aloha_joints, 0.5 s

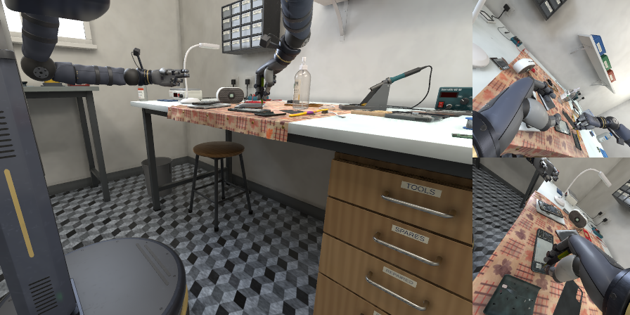R joints 64 39 -83 71 118 -50 -69, 574 -138 818, 1 14 -99, 16 98 14, 2, tips 15 37 124, 24 54 125, 5 54 125, -10 43 56, -22 42 51. L joints -17 27 7 103 121 -36 -3, 470 230 905, 29 -96 0, -96 -29 0, 35, tips 15 -22 124, 24 -72 125, 6 -72 125, -10 -40 66, -22 -39 59. Torso joints 703. Base. Camera -69 -724 856, 63 72 -29, 75 -66 0
[-0.290, 0.478, 0.114, 1.801, 2.110, -0.626, -0.061, 0.36, 0.015, -0.022, 0.124, 0.024, -0.072, 0.125, 0.006, -0.072, 0.125, -0.010, -0.040, 0.066, -0.022, -0.039, 0.059, 1.111, 0.681, -1.455, 1.242, 2.057, -0.864, -1.213, 0.02, 0.015, 0.037, 0.124, 0.024, 0.054, 0.125, 0.005, 0.054, 0.125, -0.010, 0.043, 0.056, -0.022, 0.042, 0.051, 0.703, 0.000, 0.000, 0.000]

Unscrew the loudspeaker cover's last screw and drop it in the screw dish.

[-0.286, 0.479, 0.111, 1.799, 2.108, -0.624, -0.058, 0.36, 0.016, -0.022, 0.124, 0.024, -0.071, 0.125, 0.006, -0.072, 0.125, -0.010, -0.040, 0.066, -0.021, -0.039, 0.059, 1.103, 0.673, -1.459, 1.225, 2.056, -0.868, -1.222, 0.11, 0.014, 0.032, 0.124, 0.024, 0.059, 0.125, 0.005, 0.059, 0.125, -0.010, 0.044, 0.055, -0.021, 0.041, 0.052, 0.702, 0.000, 0.000, 0.000]
